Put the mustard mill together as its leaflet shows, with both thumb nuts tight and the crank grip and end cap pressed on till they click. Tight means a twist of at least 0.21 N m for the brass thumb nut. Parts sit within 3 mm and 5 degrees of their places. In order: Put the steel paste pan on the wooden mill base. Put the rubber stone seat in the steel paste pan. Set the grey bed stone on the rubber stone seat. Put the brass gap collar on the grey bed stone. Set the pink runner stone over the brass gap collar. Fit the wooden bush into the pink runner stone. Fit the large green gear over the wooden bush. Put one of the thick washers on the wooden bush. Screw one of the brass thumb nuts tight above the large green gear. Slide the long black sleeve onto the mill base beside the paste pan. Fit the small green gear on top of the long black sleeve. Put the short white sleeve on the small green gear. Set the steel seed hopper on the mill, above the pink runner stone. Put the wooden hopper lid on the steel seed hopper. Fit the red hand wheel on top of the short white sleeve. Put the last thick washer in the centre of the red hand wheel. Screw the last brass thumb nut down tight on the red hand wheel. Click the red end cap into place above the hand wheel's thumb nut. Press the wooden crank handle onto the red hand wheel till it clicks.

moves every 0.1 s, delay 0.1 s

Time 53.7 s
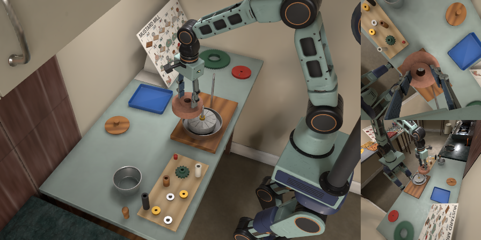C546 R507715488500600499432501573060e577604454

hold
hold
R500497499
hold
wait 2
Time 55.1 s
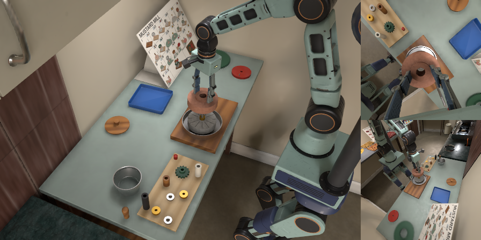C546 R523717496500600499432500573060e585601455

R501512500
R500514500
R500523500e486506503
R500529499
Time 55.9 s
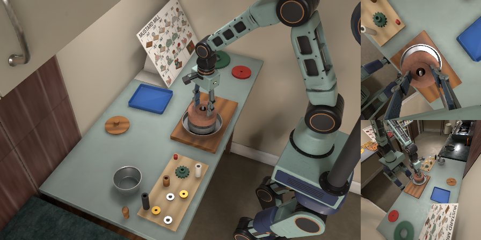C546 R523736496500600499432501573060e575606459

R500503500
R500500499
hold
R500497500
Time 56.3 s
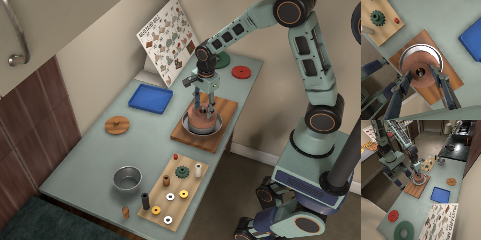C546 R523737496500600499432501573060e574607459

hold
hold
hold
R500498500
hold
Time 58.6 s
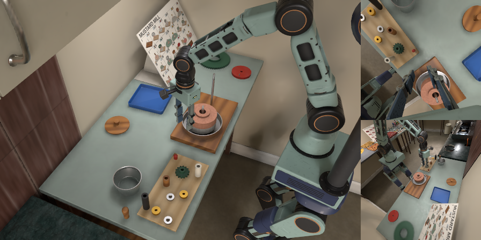C546 R501728464501600500432500573042e570607446

R483510449e487507480
R483512448
R483514450
R482517454
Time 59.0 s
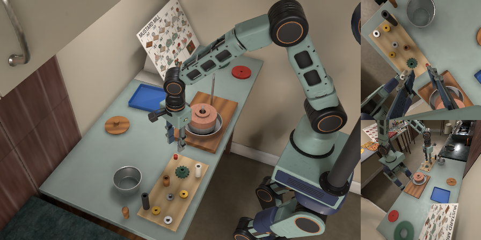C546 R494733441501600500432500573042e563611438

R483519457
R487519469
R492516483
R497509494
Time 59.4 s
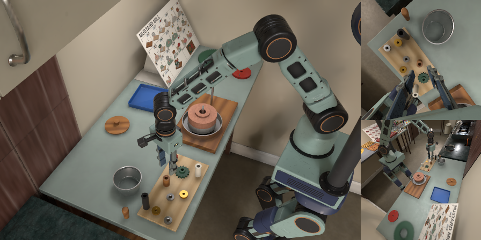C546 R488741425501600500432500573042e555617432

R499504498
R500501500
hold
hold
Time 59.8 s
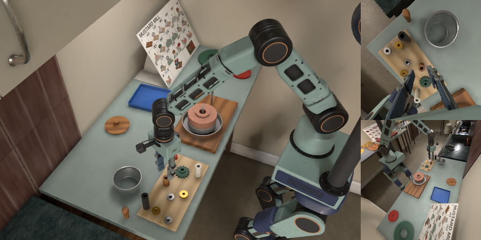C546 R487743424500600500432500573042e555617432

hold
hold
R500505502
R500511503
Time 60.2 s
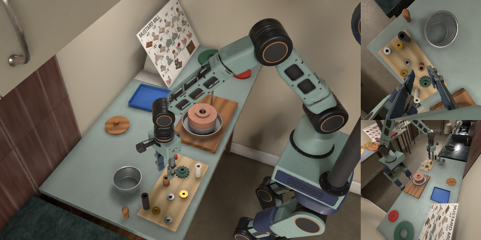C546 R487743425500600500432500573042e555618432

R501517502
R500519501
R500517500
R500511500
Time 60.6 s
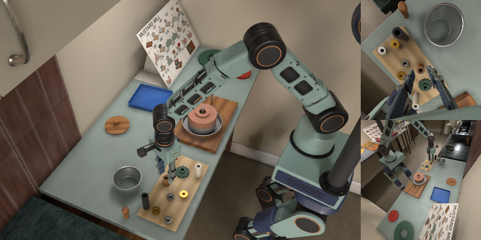C546 R487751425500600500432500573042e551621432

R500506500
R500503500
hold
hold
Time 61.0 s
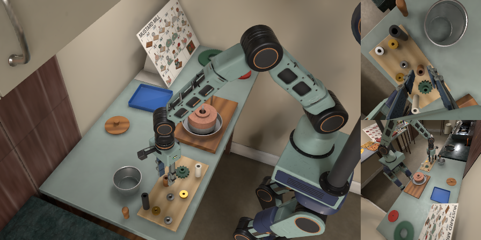C546 R487753425500600500432500573042e550622432

R500500500500500500460
hold
hold
hold
hold
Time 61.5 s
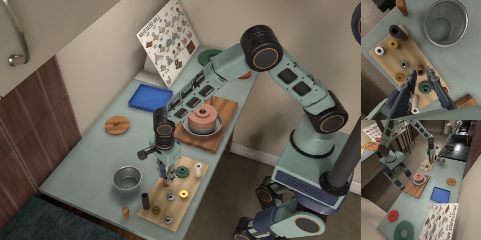C546 R487753425500600500432500573024e550622432

hold
hold
hold
R500492501
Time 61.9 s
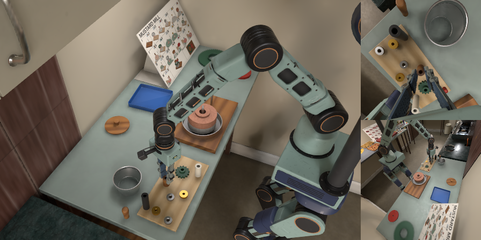C546 R487753425500600500432500573024e550622432

R501484503
R507477514
R513474526
R518474535
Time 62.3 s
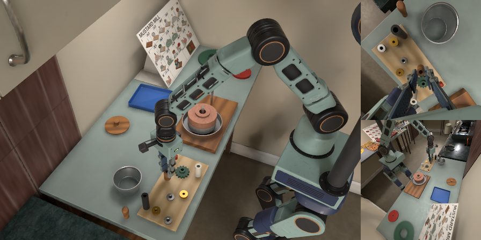C546 R490744431500600500432500573024e556616435

R520477540
R520479543
R521480544
R521482544e521488511
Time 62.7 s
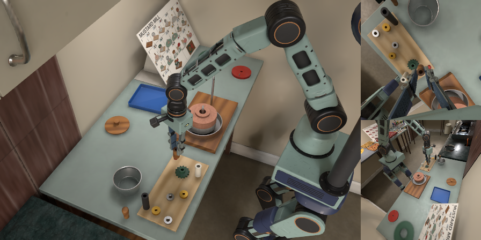C546 R499734450500600499432500573024e567608443

R521483544
R522482545
R522482545
R521482543
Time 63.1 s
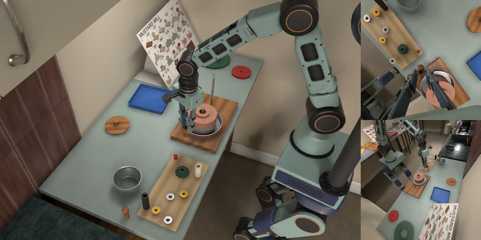C546 R508726469500600499432501573024e576604448

R521482543
R521481543
R519482540
R513486529501500499500
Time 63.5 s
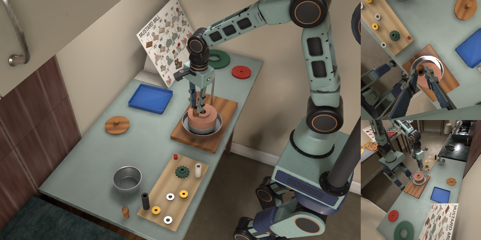C546 R517718487500600499432501573024e583602452

R509490518
R504495509
R501498504
hold
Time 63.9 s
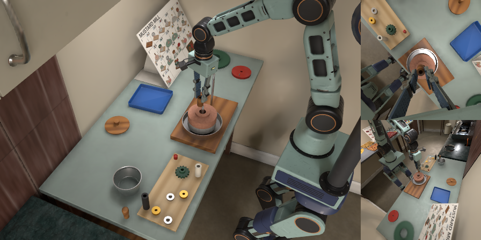C546 R519715492501600500432501573024e584601453

hold
hold
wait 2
R505502504
R509505508
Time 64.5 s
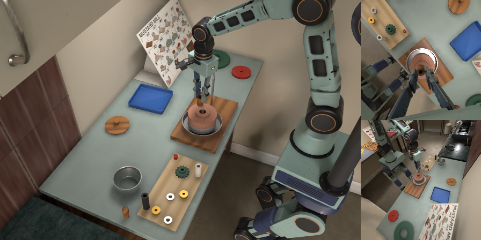C546 R520716493501600500432501573024e584601453

R509508509
R506510507
R503511503
R501512500
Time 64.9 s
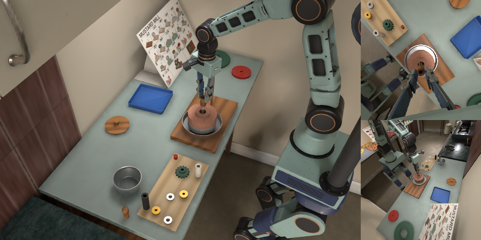C546 R523720496501600500432501573024e584602455

R500516500
R499519500
R500518500
R500514499
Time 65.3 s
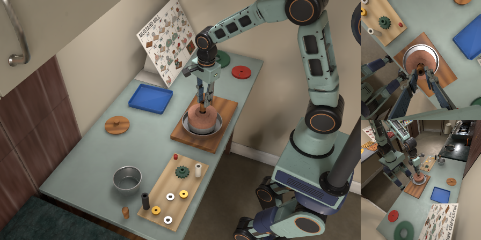C546 R523727496501600500432501573024e580604456

R500516500
R500520500
R500518500
R500513500
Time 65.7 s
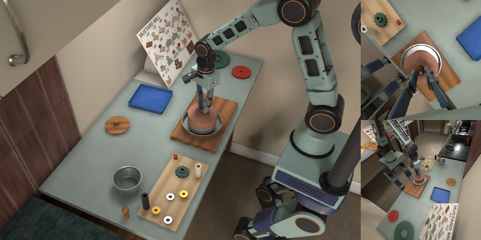C546 R523735496501600500432501573024e576606459

R501506500
hold
hold
R500503500500500500511
hold
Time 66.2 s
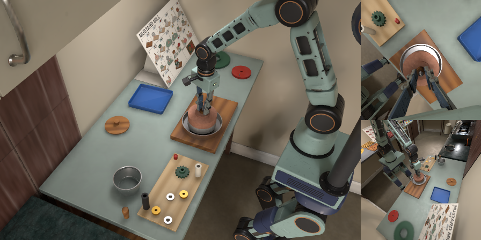C546 R523736496500600500432501573024e575606459

hold
hold
hold
hold
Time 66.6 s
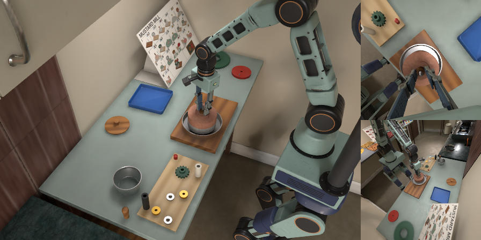C546 R523736496500600500432500573034e575606459

hold
hold
R501494500
R500484500
R499472502
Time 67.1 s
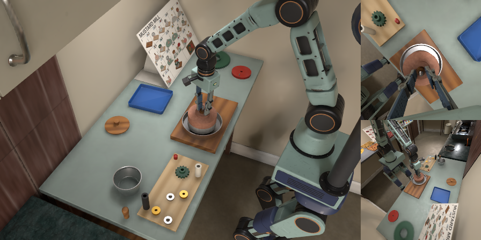C546 R523735496501600500432501573034e576606459

R498467506500500500540
R495473521501505501540
R492483537502512501540
R492493549502518501540e484509512
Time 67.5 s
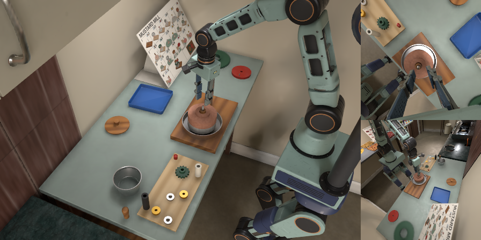C546 R521722502499600501436499577047e580604458

R493499554503522502539
R496502556504523503500
R500505557504523504500
R503507556504524505500
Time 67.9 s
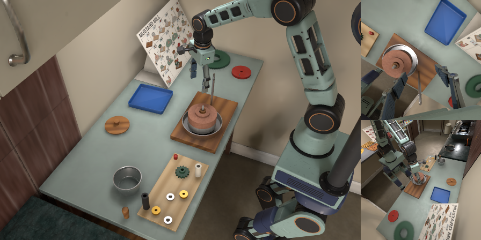C546 R519721526498600506464494593093e572610466

R505508555504523505500
R508508554504523505500
R510509555503523505500
R512510554503523506500
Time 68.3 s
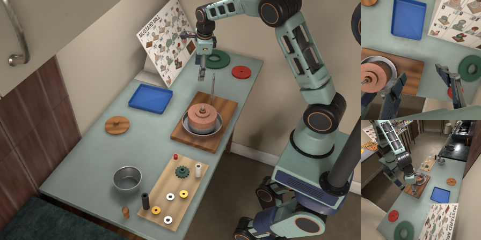C546 R521725550494599512500488599093e567617477

R513512554503523506500
R514512552503522506500
R516513553503523506500e496522526
R517513552503522507500e498523526
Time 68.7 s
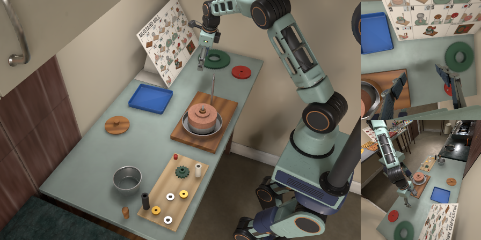C546 R527730573491598517534487593093e565627489

R518514552502522508500e501525528
R519515550502522508500e505526529
R519516550502522508500
R519517549502521508500
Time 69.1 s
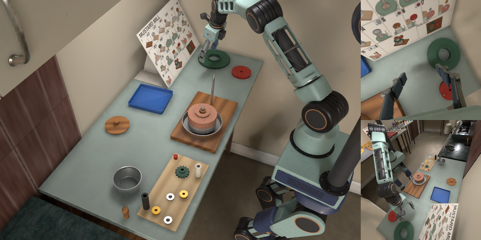C546 R535736595488597523565491576093e567639502

R520518550502521508500
R519520548502520508500
R517521543501517507500
R513519531501510505500
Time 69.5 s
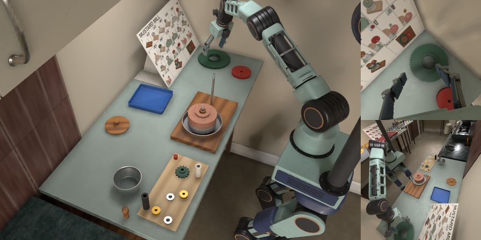C546 R543745616485595528585498552093e573657516

R507515518
R502509509
R500504503501500500500
R500501501
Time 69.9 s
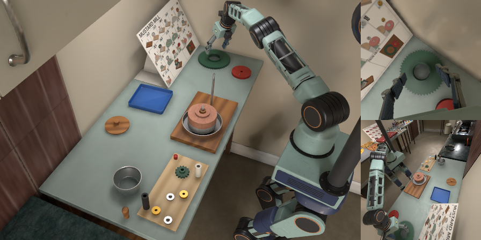C546 R546750624484594529588500547093e576664519

R500500500
hold
hold
hold
R499505499
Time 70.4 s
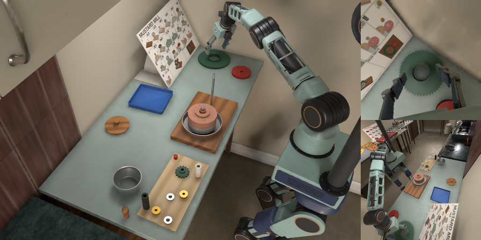C546 R546750624484594530588500547093e576664519

R498510498
R498517498
R499519500
R500516501
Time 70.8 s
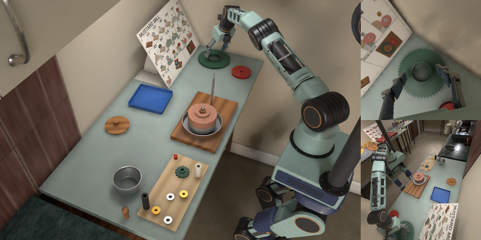C546 R545757623484594530588500547093e575667520

R500511500
R500506499
R500503500
hold
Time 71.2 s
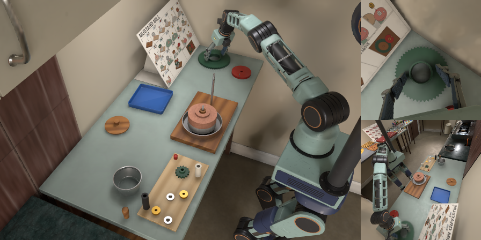C546 R545760623484594530588500547093e575669520

hold
R500500500500501500460
R500500500500501500460
R500500500500500500460
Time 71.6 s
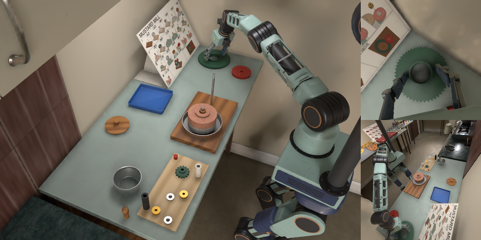C546 R545760623484594530589500546083e575669520

R500500500500500500460
R501500500500500500460
R500500500500500500490
R500500500500500500490
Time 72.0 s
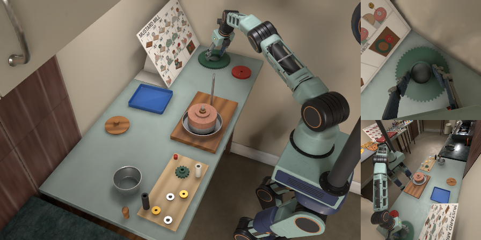C546 R545760623484594530588500547072e575669520

R500500500500500500490
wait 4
R500492500
R499483497
R495469487501497499500
R490461473500493498500
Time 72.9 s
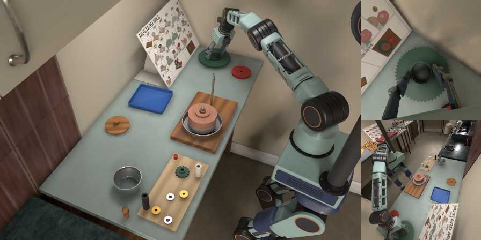C546 R545754621484594530588500548072e574662518

R486461463498487497500e488455475
R484466458497483495500e490460475
R482472456497480495500e493465476
R480473455497478495500e495468476
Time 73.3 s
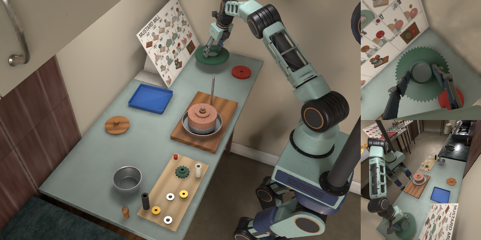C546 R538740604483596523574497567072e570643507

R479476454497478496500
R479478454497478497500
R479480453497477497500
R478480453497477497500
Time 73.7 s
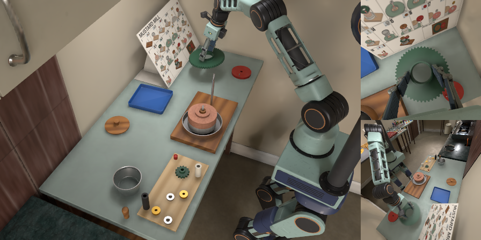C546 R529731584482597514547496588072e569631497

R476481452497477498500
R478483453497477498500
R478484451497476499500
R478485451497476500500
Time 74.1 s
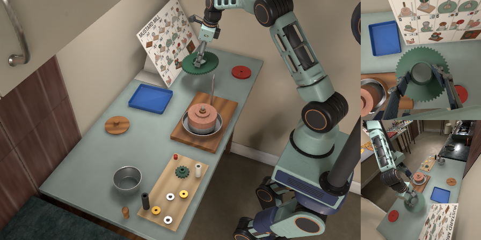C546 R519724562482598503513499599072e570622488

R479487451497477501500
R480488450497476501500
R482489449497476502500
R484490449497477503500e503488483
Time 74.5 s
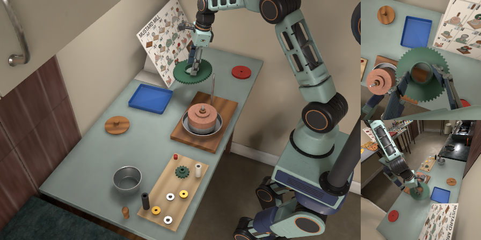C546 R510719541480598493476503597072e573616481

R486493448498476503500e503489483
R487494447498476503500
R491496447498477504500
R495498447497477505500
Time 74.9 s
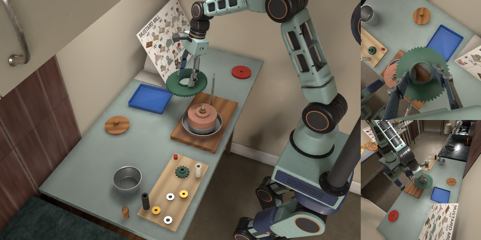C546 R505718517480596483443503582072e575611474

R499501448497477505500
R501503451497479505500
R503504463498487504500
R503503477
